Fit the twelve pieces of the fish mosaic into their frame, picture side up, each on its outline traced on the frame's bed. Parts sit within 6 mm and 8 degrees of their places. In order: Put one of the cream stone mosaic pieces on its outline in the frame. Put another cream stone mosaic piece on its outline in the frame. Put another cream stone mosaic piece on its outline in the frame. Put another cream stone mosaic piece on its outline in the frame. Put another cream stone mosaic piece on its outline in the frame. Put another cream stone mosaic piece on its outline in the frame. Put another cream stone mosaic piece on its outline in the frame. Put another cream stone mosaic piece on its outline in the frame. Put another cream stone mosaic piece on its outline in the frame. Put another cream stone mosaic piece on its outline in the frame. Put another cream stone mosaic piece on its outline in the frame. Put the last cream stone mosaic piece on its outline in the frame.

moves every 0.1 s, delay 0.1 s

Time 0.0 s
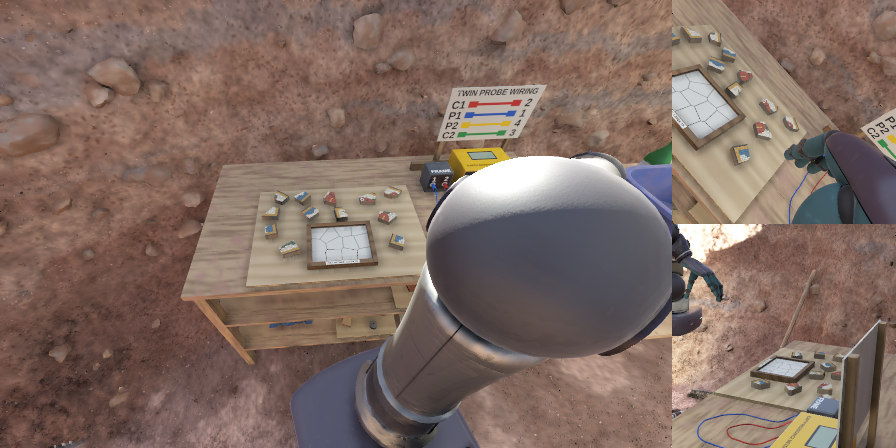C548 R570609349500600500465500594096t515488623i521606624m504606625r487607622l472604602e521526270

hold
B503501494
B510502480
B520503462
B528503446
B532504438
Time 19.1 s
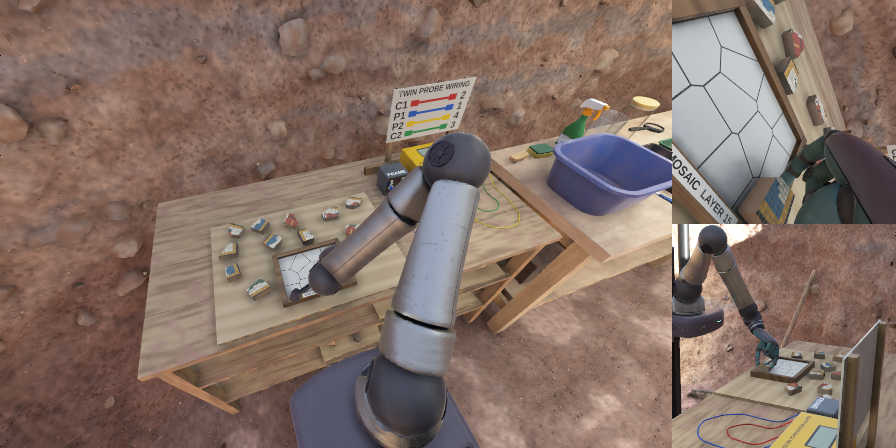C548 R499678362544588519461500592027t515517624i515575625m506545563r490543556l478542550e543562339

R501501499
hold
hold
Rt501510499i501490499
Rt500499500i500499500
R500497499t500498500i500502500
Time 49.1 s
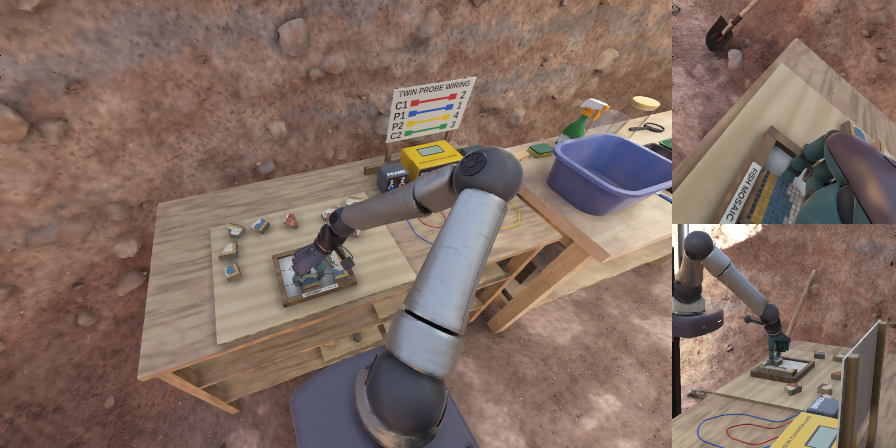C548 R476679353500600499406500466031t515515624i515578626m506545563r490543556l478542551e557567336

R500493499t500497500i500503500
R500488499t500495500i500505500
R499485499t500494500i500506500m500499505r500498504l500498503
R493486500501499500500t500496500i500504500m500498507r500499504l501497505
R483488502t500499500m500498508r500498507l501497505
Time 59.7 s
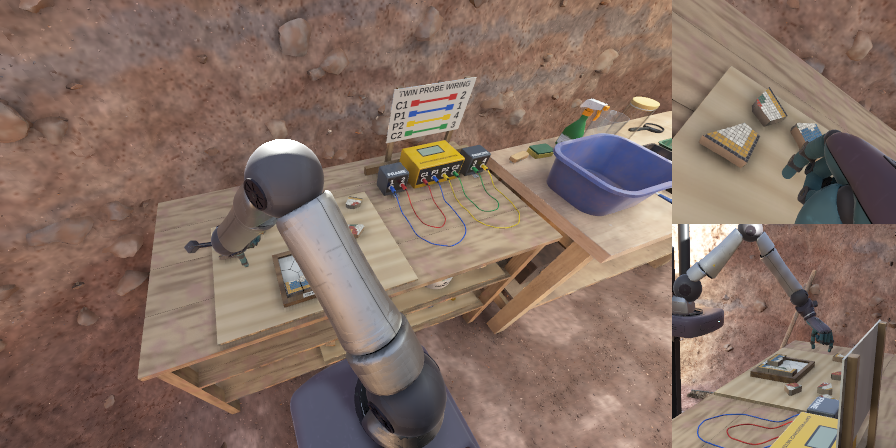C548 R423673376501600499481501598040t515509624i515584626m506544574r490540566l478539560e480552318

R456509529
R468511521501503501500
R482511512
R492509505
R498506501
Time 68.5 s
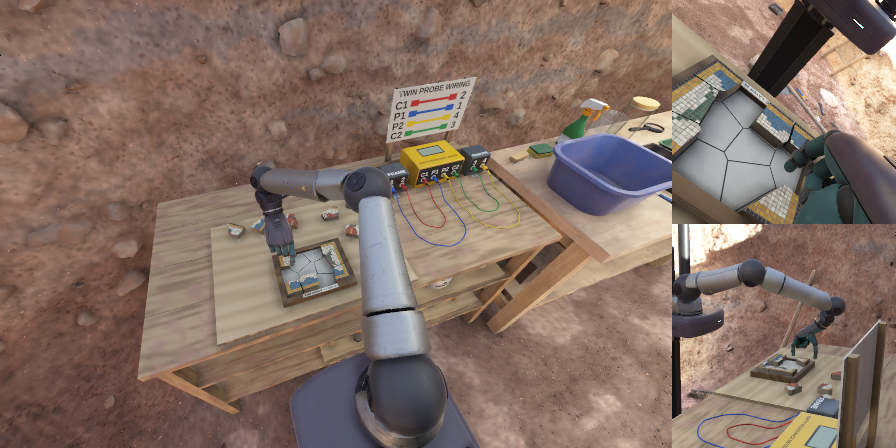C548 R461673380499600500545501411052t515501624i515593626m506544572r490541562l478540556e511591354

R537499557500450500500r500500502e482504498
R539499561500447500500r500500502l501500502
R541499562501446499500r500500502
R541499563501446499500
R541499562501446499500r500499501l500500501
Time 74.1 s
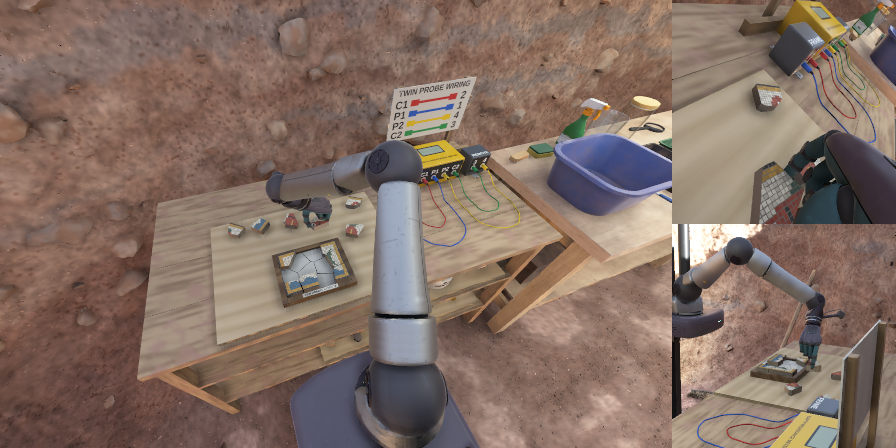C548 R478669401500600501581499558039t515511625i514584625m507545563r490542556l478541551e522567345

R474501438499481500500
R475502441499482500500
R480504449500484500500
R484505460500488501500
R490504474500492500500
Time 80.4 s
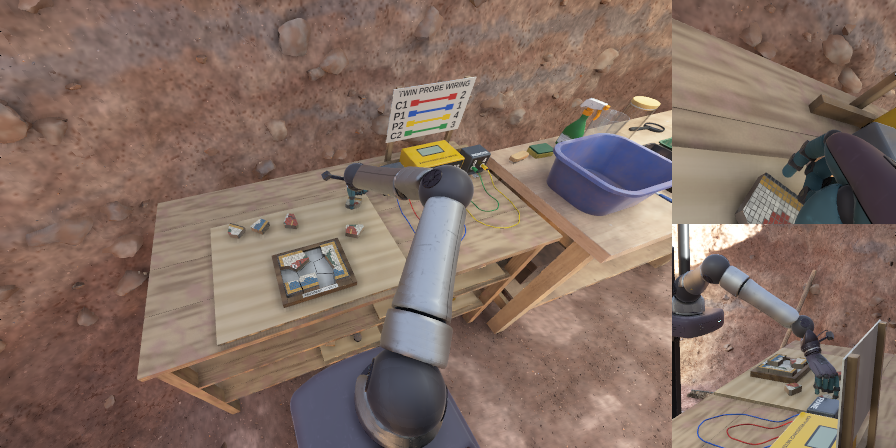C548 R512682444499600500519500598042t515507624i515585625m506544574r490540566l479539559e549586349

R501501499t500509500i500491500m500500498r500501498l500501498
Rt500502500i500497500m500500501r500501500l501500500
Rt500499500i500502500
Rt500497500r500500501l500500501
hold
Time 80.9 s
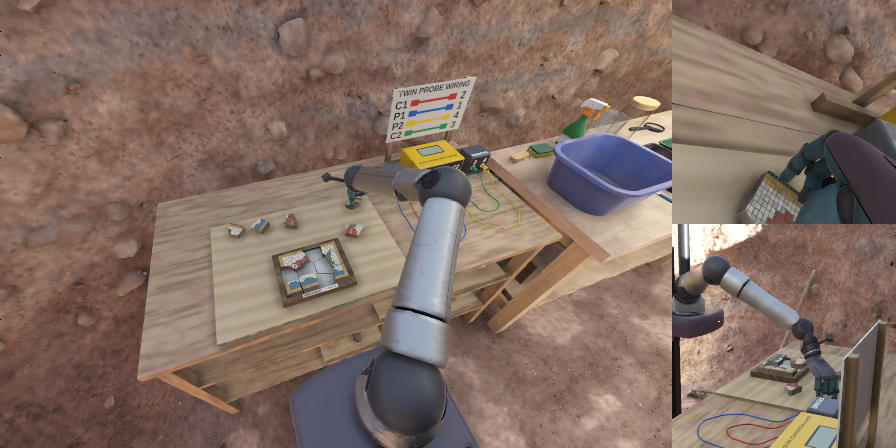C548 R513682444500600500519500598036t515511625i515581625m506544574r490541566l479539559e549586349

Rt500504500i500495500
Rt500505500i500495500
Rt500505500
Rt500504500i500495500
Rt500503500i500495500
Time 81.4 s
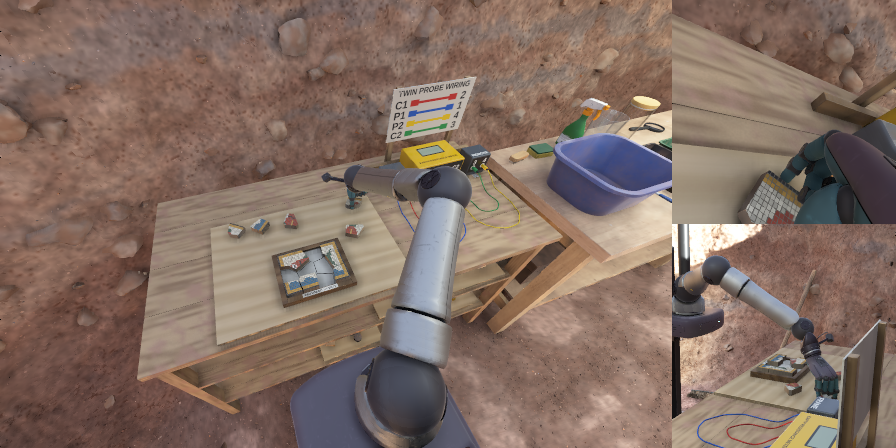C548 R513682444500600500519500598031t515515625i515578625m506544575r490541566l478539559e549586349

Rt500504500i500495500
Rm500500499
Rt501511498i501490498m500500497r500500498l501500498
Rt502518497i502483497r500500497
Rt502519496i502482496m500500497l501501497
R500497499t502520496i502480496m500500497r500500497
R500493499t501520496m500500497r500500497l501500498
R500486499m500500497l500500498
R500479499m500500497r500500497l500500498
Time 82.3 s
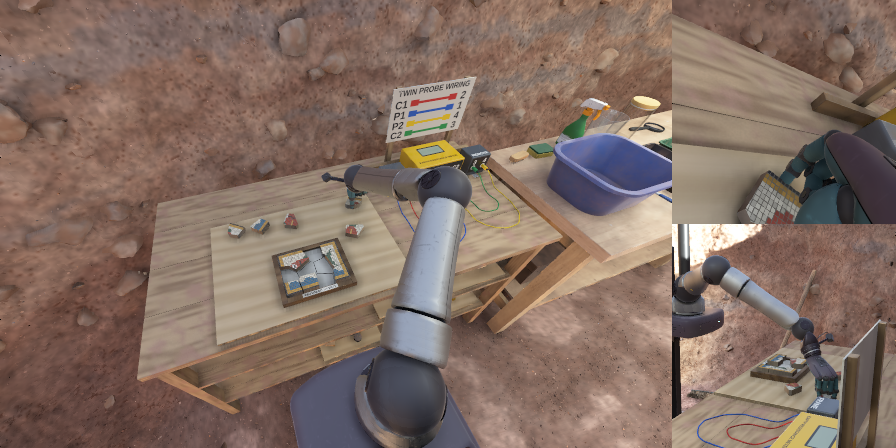C548 R513682444500600500519500598027t515517624i515575625m507544569r490541561l479540556e549586349

R498474495500499499500
R493472488501496499500m500500497r500501497l500501498
R486474477502490500500
R478477463504483500500m500500497r500501498l500501498
R471483452506476500500
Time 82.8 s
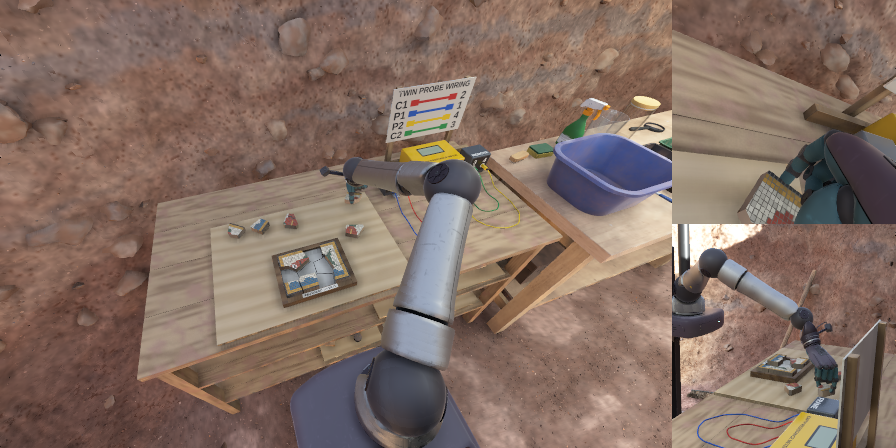C548 R510672440500600502513498599027t515517624i515575625m507544565r490541558l479541553e551576344

R465490444506471500500m500501498r499501498l500501498e516471476
R463496439506467501500
R462499437505464501500
R462499436504462502500
R461499436502459502500e505482484
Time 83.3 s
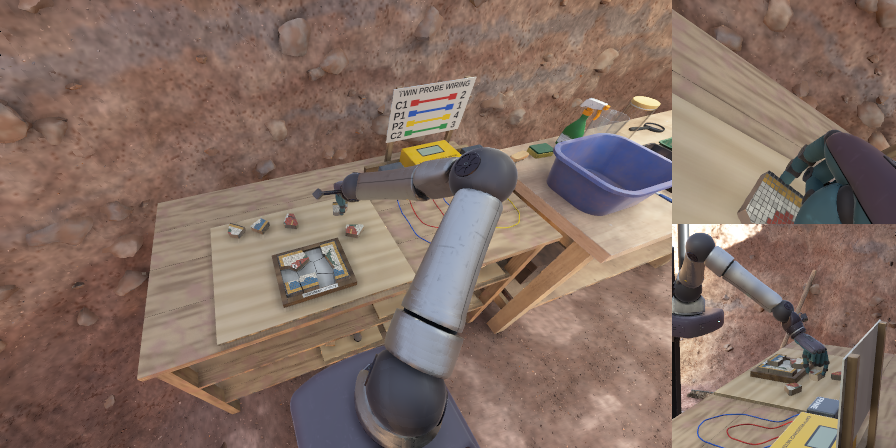C548 R496668418498599510471490595028t515517624i515575625m507545563r490542556l478542551e558566335

R462501438500458501500e476468487
R463500441500457501500e448457489
R463498444500457500500
R463498442499454499500
R463499439497451497500
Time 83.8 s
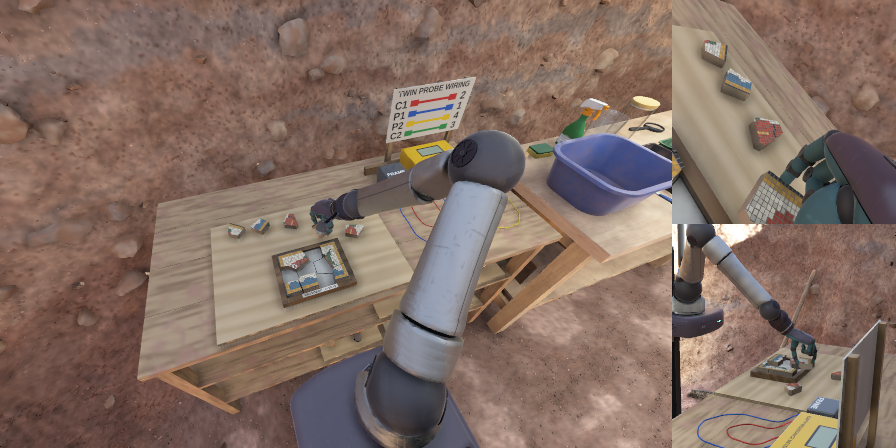C548 R480669394491599508422488562028t515517624i515575625m507545563r490542556l478542551e543553330

R463499438497448495500
R463500440498447494500
R463503442499447493500
R467505449500452494500
R474506460500461495500e467505506
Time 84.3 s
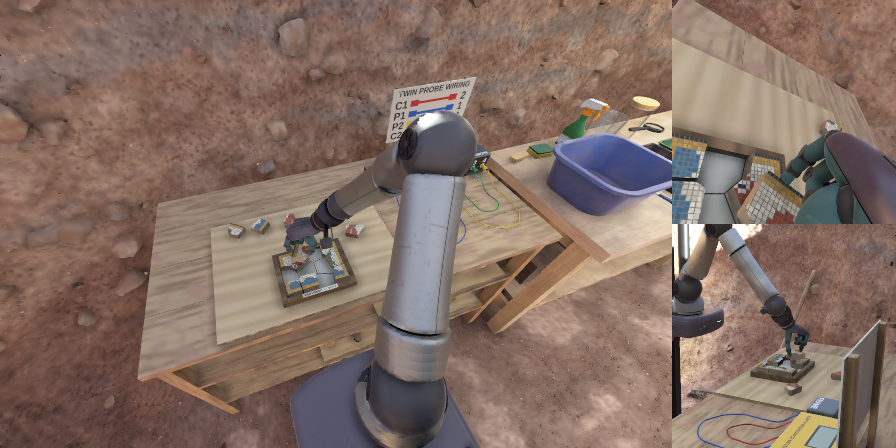C548 R465669369496600500400496494028t515517624i515575625m507545563r490542556l478542551e526550331

R483505472500473497500
R491503485500485498500
R496501493500493499500
hold
hold
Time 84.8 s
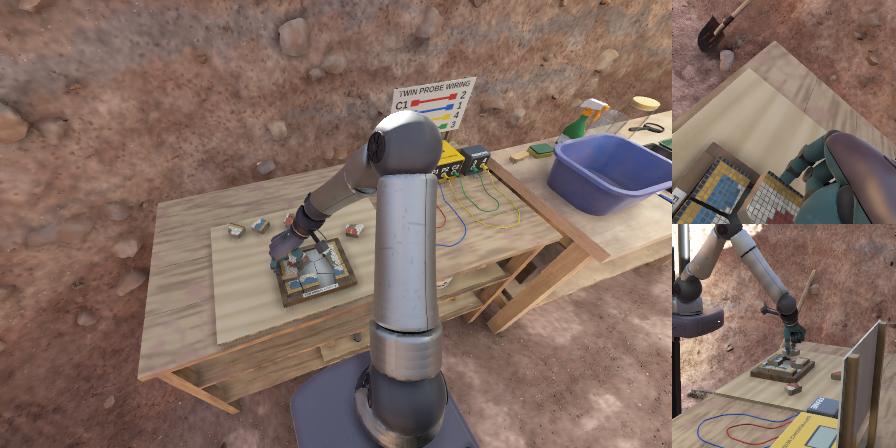C548 R460671360500600500407500464028t515517624i515575625m507545563r490542556l478542551e520550332

hold
hold
R501499500
hold
R502499501
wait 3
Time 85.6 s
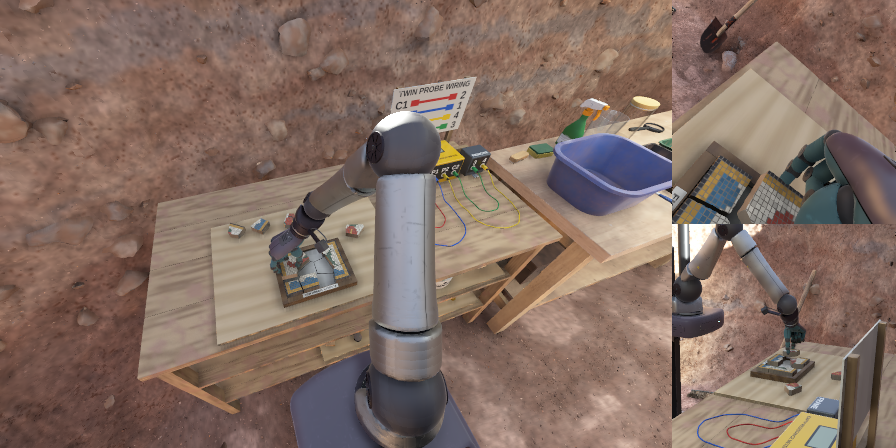C548 R460671360500600500407500464028t515517624i515575625m507545563r490542556l478542551e520551332

R501502499500500501500
R501504499
R501507499
R501508500
R501509499
R502509499
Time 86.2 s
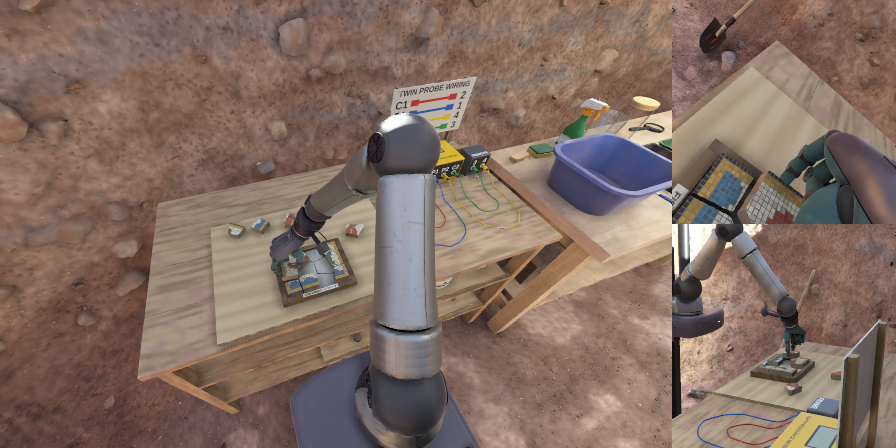C548 R460674360499600500407499464028t515517624i515575625m507545563r490542556l478542551e520553334

R502509499
R502509499
R501508500
R500507500
R500505500
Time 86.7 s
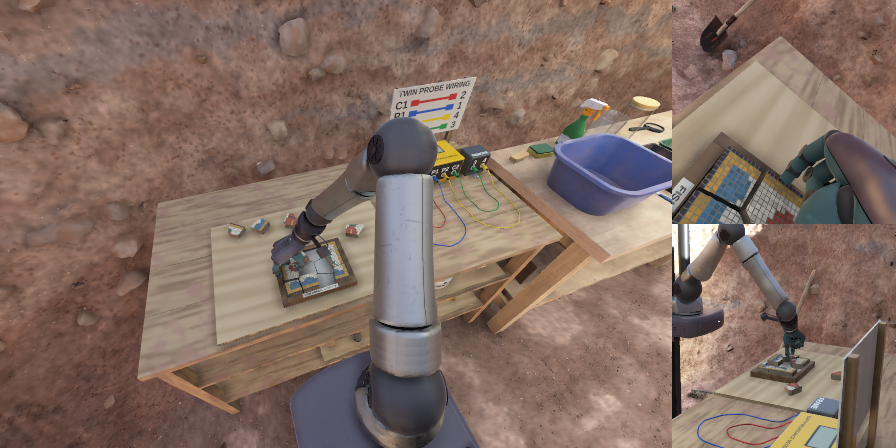C548 R460678360499600500407499464028t515517624i515575625m507545563r490542556l478542551e521555336

R500503499
hold
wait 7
Rt500510499i501490499
Rt500499500i500499500
R501496499t500498500i500502500
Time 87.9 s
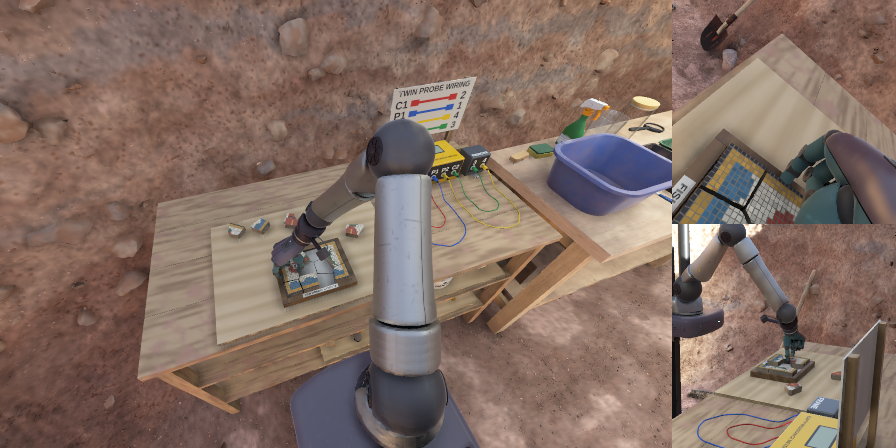C548 R460679360499600500407499464029t515516624i515576626m507545563r490542556l478542551e520556337

R501493499t500496500i500504500
R501488499t500493500i500508500m500499503r500499502l500499501
R500485500m500500506r501497503l501497503
R496485506500502500500t500496500m500500506r500499506l500499504
R491488514500506500500t500499500m500500506r500499504l500499503
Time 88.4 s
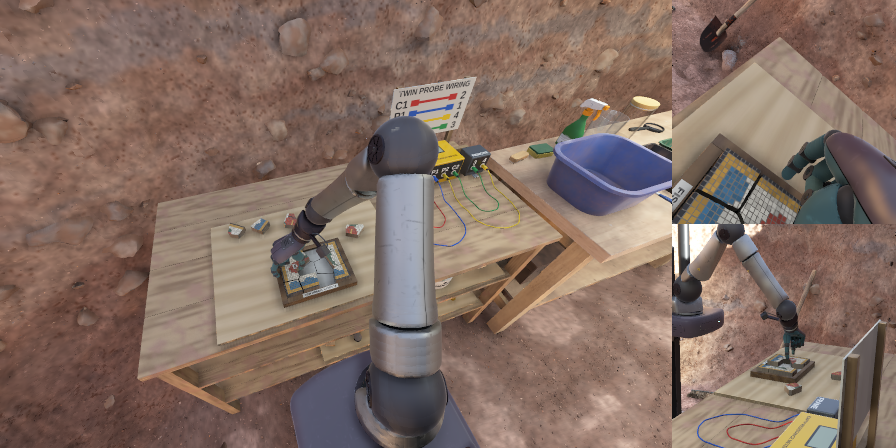C548 R460675360499600500407499464040t515509625i515584626m507544567r490540558l478540553e521554335

R483493527500513500500m500499505r500500503l500499506
R476496539500519500500t500501500m500499505r500500502
R470499549500524500500r500500502e478512509
R466499555500527500500r500500502e472514510
R464499558500528500500r500500502
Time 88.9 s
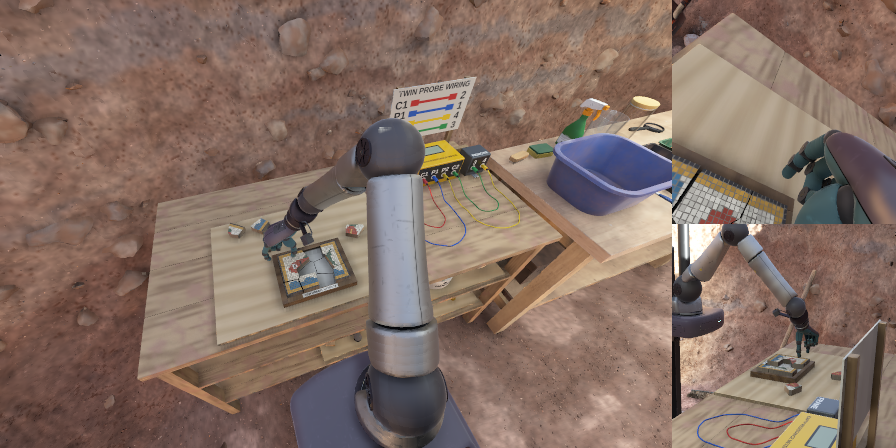C548 R450673376500600499401500489039t515510624i515584626m507543574r490540563l478539559e514556337

R463499559501528500500r500500502
R463499559501529500500r500500502l501500500
R463500559501529500500
R464501556501528500500
R467504552501525500500
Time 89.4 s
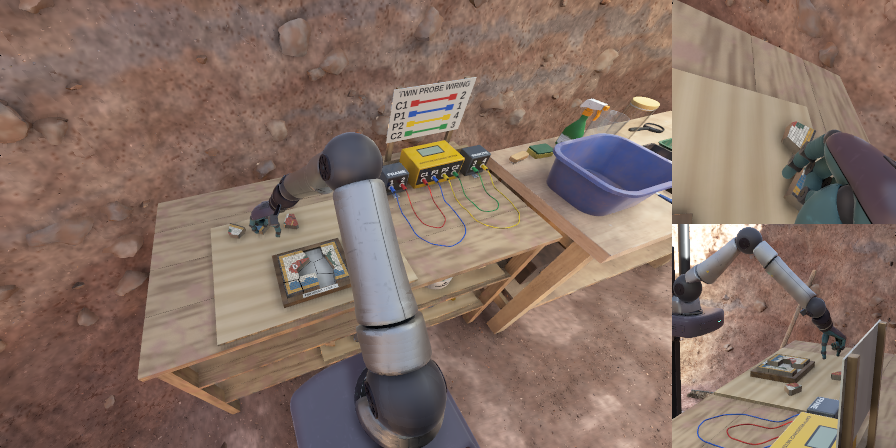C548 R435674400500600499404500529039t515510624i515584626m507543574r490540566l479539559e499565340

R474508542501520500500
R481511531501515500500
R490512518
R496510508
hold
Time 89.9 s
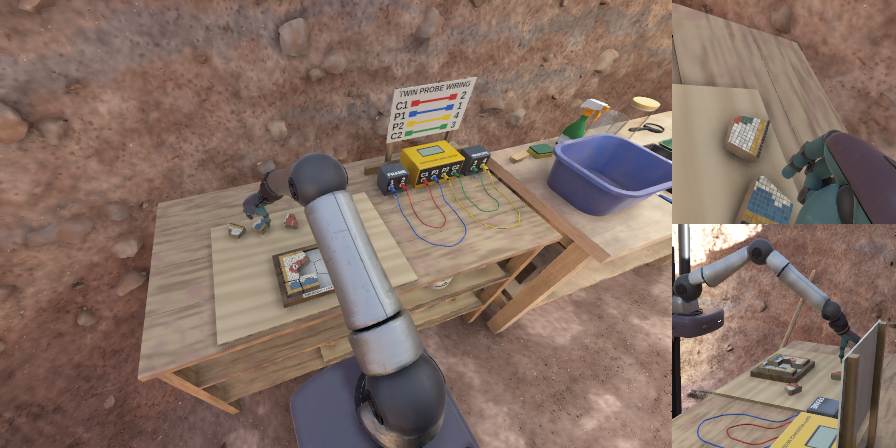C548 R427678413500600499412501547039t515510624i515584626m507543574r490540566l479539559e489574341

hold
hold
R502507499500501500500
R502512499
R502514499
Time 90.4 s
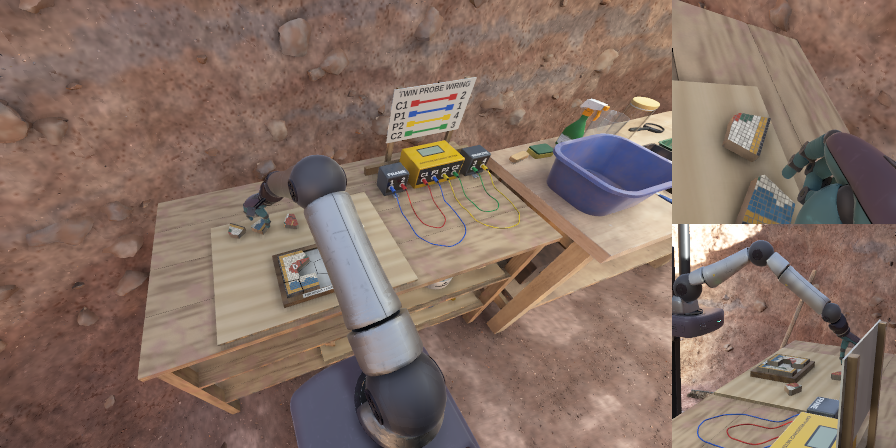C548 R427680413500600500412500548039t515510624i515584626m507543574r490540566l479539559e488575342

R501510500
R501505500501500501500
hold
R501500499
R501499499500500500500
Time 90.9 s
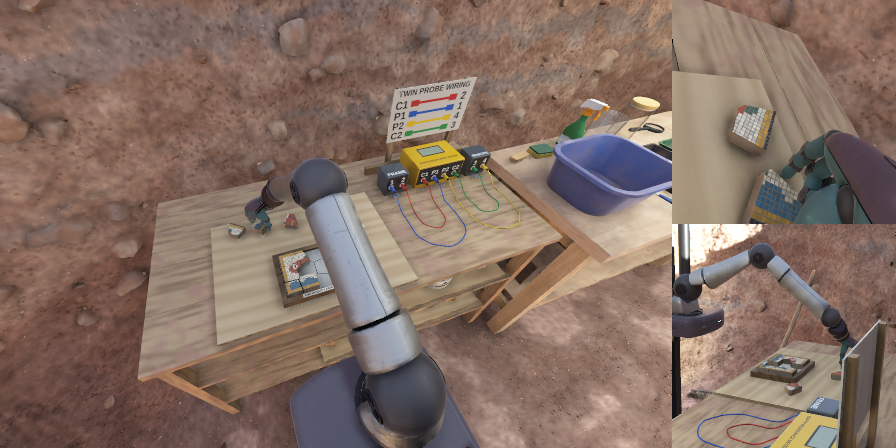C548 R427683413500600500412500548039t515510624i515584626m507543574r490540566l479539559e489577343

hold
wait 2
Rt500504500i500496500
hold
Rt500504500
Rt500504500i500495500
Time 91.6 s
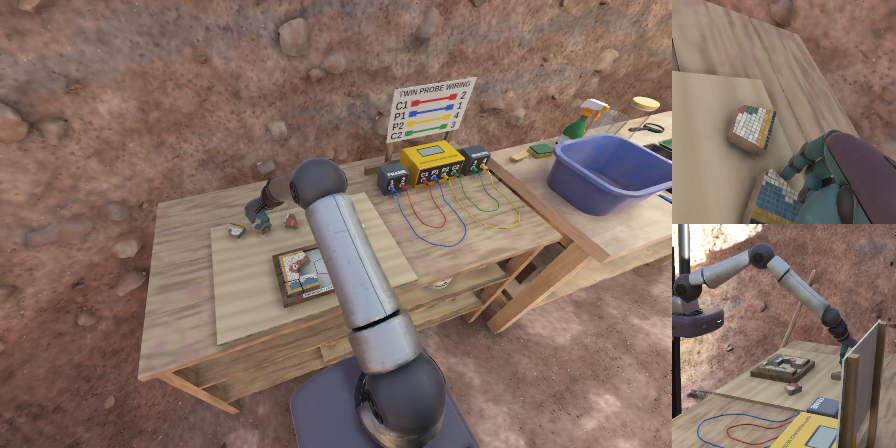C548 R427683413500600500412500548034t515513625i515581626m507543574r490540566l479539559e489577343

Ri500495500
Rt500503500i500495500
Rt500504500i500494500
Rt500502499i500496499
Rt501509499i501489498m500500498r500501498l500501499
Rt502517497i502483496m500500497r500500497l501500497
R501496499t502520497i502482496m500500497
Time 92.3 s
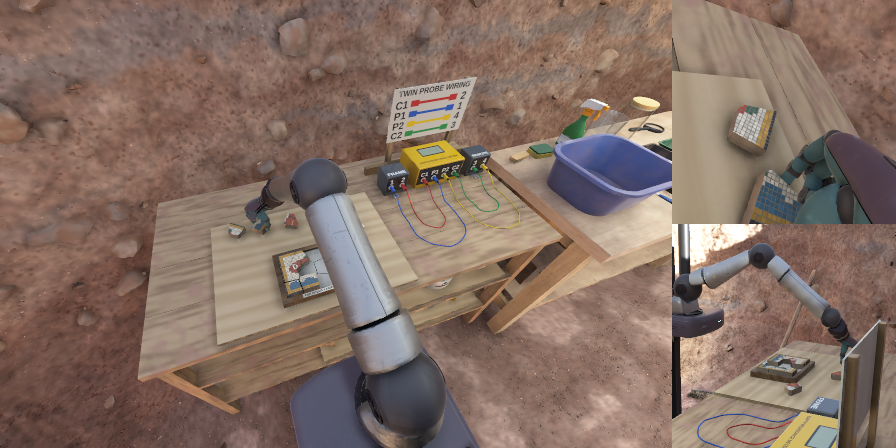C548 R427683413500600500412500548028t515516624i515574625m507543573r490540564l479539558e489577343

R502492499t502521496i502481496m500500497r500500497l501500497e496497496
R502485499m500500497r500500497l500500497
R501479499t501520496m500500497
R504474496500501500500m500500497r500500497l500500498
R511472491500504500500m500500497l500501498
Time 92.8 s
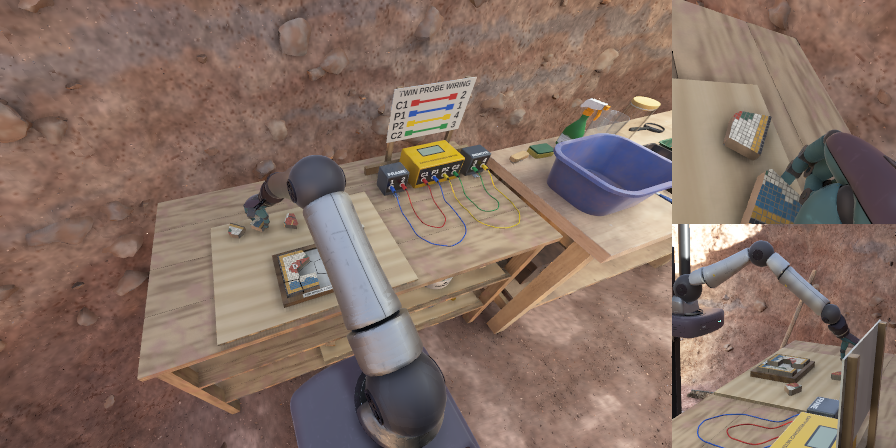C548 R427677413500600500412500548027t515517624i515575625m507543568r490540560l479539554e488573340

R522474481500508500500
R535478470500513500500m500500497r500501498l500501498
R546484459500518500500
R553490452500521500500
R557496448500523500500m500501498r499501499l500501499
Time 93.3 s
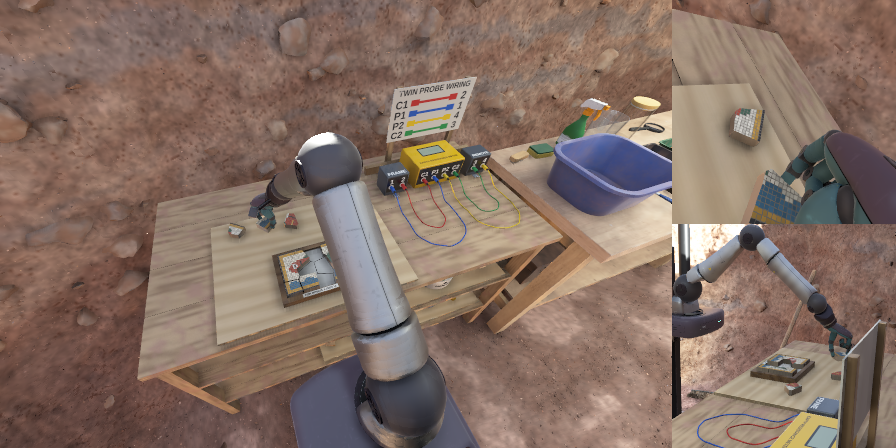C548 R440669401500600501423499564027t515517624i515575625m507543564r491541557l479540552e497556332

R559499447499524500500
R560500446499524499500
R560500446499524499500m500501499r500501499e557479486
R560500445499523499500e554483485
R560500446499523500500e547485483
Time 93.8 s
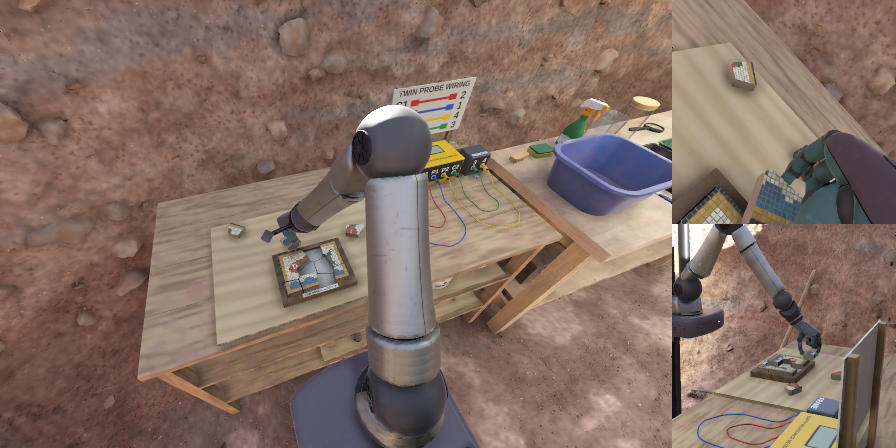C548 R464669380500600500449500586028t515517624i515575625m507545562r490542556l478541551e519545325

R558501447500523500500e535486480
R554503450500522500500e527489481
R546505457500519500500
R536506466499515499500
R524505478499510499500
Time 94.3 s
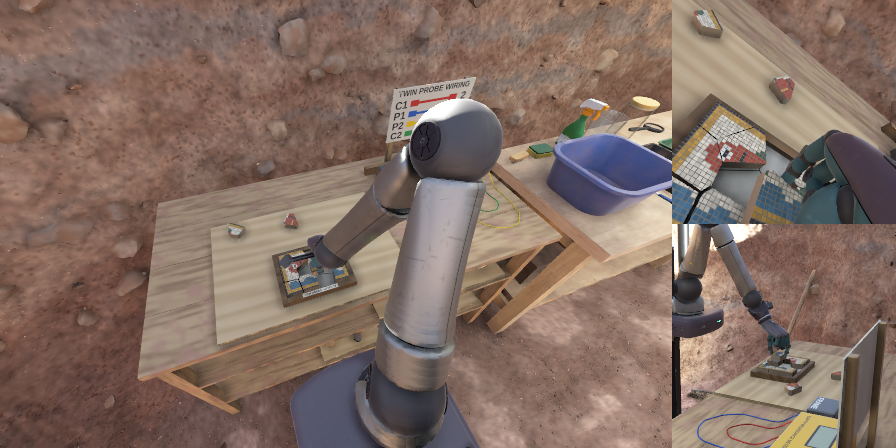C548 R485670361499600500476499597028t515517624i515575625m507545562r490542556l478541551e531540319

R513503488
R506501495500502500500
hold
hold
hold
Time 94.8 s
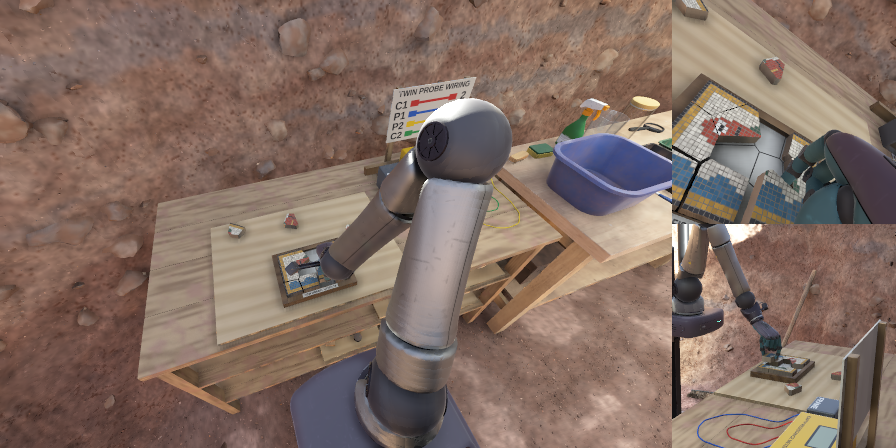C548 R488671358500600500480500598028t515517624i515575625m507545562r490542556l478541551e532540318

R500502499
R500505500
R500508500
R500509500
R500509499
R500509499
